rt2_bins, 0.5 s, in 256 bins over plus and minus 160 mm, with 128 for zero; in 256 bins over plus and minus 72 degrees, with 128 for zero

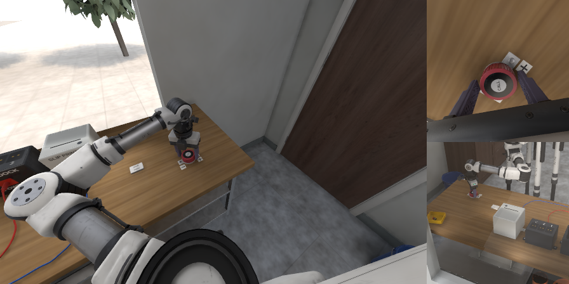R 665 -5 26, -1 0 -100, -41 -91 0, 67. Base. Camera 249 -19 499, 69 -17 -70, -23 -97 0

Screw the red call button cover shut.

0 128 128 128 128 128 227 99 128 128 128
